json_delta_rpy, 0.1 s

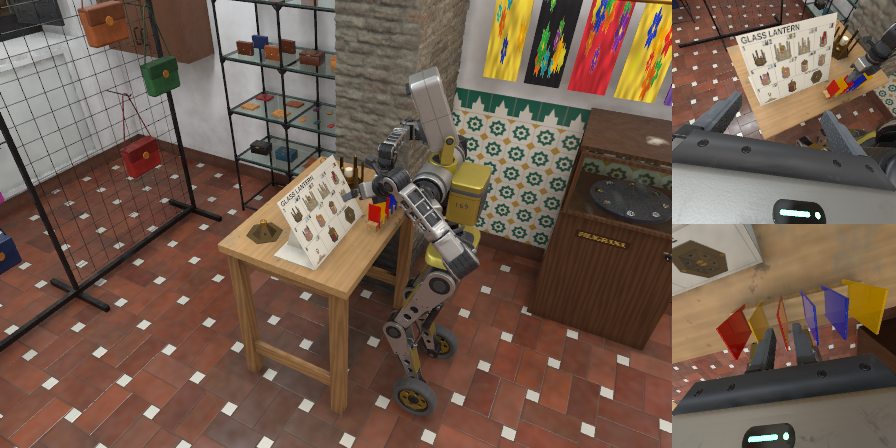R 291 -100 125, -1 0 -100, -9 -100 0, 24. L 205 335 406, 66 -41 -63, -58 -81 -9, 110. Base. Camera -295 1506 1223, 36 -72 -59, -89 -45 -1

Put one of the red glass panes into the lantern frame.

{"right": {"position": {"x": -0.1, "y": -0.1, "z": -4.1}}}
